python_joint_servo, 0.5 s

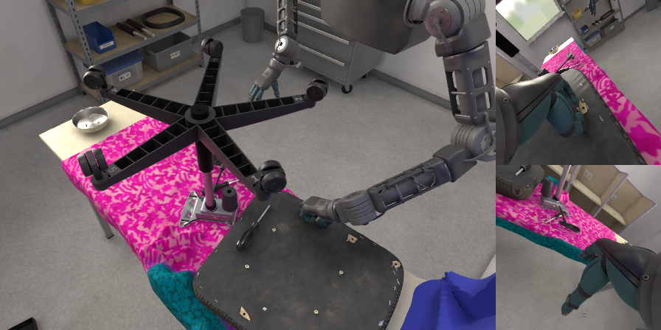R joints -66 56 -13 134 -37 -42 83, 162 -282 136, 0 0 -100, 100 0 0, 96, tips 15 -12 123, 21 106 124, 4 106 125, -13 107 122. L joints -6 37 -20 92 77 -58 -78, 377 234 79, 2 -9 -100, -23 97 -10, 11, tips 18 -29 106, 18 -65 107, 6 -43 75, -10 -40 67. Torso joints 537. Base. Camera 940 666 1023, -41 -57 -71, -81 59 0
right.servo_j([-1.146, 0.984, -0.233, 2.333, -0.648, -0.741, 1.453])
right.gripper.move(0.096)
right.move_thumb(0.015, -0.012, 0.123)
right.move_index(0.021, 0.106, 0.124)
right.move_middle(0.004, 0.106, 0.125)
right.move_ring(-0.013, 0.107, 0.122)
left.servo_j([-0.100, 0.653, -0.343, 1.597, 1.350, -1.010, -1.360])
left.gripper.move(0.011)
left.move_thumb(0.018, -0.029, 0.106)
left.move_index(0.018, -0.065, 0.107)
left.move_middle(0.006, -0.043, 0.075)
left.move_ring(-0.010, -0.040, 0.067)
torso.move(0.537)
base.move(0.000, 0.000, 0.000)

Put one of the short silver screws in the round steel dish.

left.servo_j([-0.097, 0.648, -0.346, 1.587, 1.350, -1.008, -1.368])
left.move_thumb(0.017, -0.029, 0.107)
left.move_ring(-0.010, -0.039, 0.066)
